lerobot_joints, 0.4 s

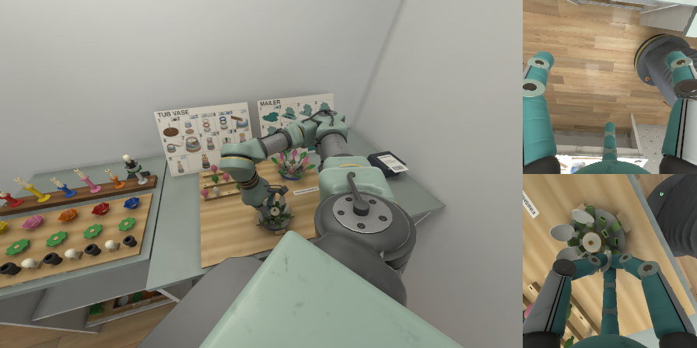R joints 73 65 -84 138 -142 134 123, 275 -332 114, -23 -22 -95, 12 96 -26, 3, tips 0 -12 146, 7 4 145, -7 4 145. L joints 115 43 -100 74 -120 127 -105, 554 333 340, 0 0 -100, 0 -100 0, 142, tips 0 82 147, 71 -41 147, -71 -41 147. Torso joints 374. Base. Head -51 45. Camera 77 -64 611, 45 -55 -70, -77 -63 0
{"right_j1.pos": 73.2, "right_j2.pos": 65.2, "right_j3.pos": -83.5, "right_j4.pos": 138.2, "right_j5.pos": -142.0, "right_j6.pos": 134.0, "right_j7.pos": 123.2, "right_grip.pos": 2, "right_thumb_x.pos": 0.0, "right_thumb_y.pos": -12.1, "right_thumb_z.pos": 146.1, "right_index_x.pos": 6.5, "right_index_y.pos": 3.7, "right_index_z.pos": 145.5, "right_middle_x.pos": -7.2, "right_middle_y.pos": 3.9, "right_middle_z.pos": 145.3, "left_j1.pos": 114.9, "left_j2.pos": 43.4, "left_j3.pos": -100.0, "left_j4.pos": 73.9, "left_j5.pos": -120.0, "left_j6.pos": 127.4, "left_j7.pos": -104.8, "left_grip.pos": 100, "left_thumb_x.pos": 0.0, "left_thumb_y.pos": 82.0, "left_thumb_z.pos": 146.6, "left_index_x.pos": 71.1, "left_index_y.pos": -41.0, "left_index_z.pos": 146.5, "left_middle_x.pos": -71.1, "left_middle_y.pos": -41.0, "left_middle_z.pos": 146.5, "t1.pos": 373.6, "forward.pos": 0.0, "left.pos": 0.0, "turn_left.pos": 0.0, "pan.pos": -50.8, "tilt.pos": 44.5}

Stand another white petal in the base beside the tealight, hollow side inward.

{"right_j1.pos": 71.6, "right_j2.pos": 65.7, "right_j3.pos": -83.7, "right_j4.pos": 138.9, "right_j5.pos": -143.5, "right_j6.pos": 132.0, "right_j7.pos": 124.0, "right_grip.pos": 0, "right_thumb_x.pos": 0.0, "right_thumb_y.pos": 1.6, "right_thumb_z.pos": 138.5, "right_index_x.pos": -1.6, "right_index_y.pos": -8.2, "right_index_z.pos": 137.5, "right_middle_x.pos": 0.8, "right_middle_y.pos": -5.9, "right_middle_z.pos": 138.3, "left_j1.pos": 114.9, "left_j2.pos": 43.4, "left_j3.pos": -100.0, "left_j4.pos": 73.9, "left_j5.pos": -120.0, "left_j6.pos": 127.4, "left_j7.pos": -104.8, "left_grip.pos": 100, "left_thumb_x.pos": 0.0, "left_thumb_y.pos": 82.0, "left_thumb_z.pos": 146.6, "left_index_x.pos": 71.1, "left_index_y.pos": -41.0, "left_index_z.pos": 146.5, "left_middle_x.pos": -71.1, "left_middle_y.pos": -41.0, "left_middle_z.pos": 146.5, "t1.pos": 373.6, "forward.pos": 0.0, "left.pos": 0.0, "turn_left.pos": 0.0, "pan.pos": -50.8, "tilt.pos": 44.5}
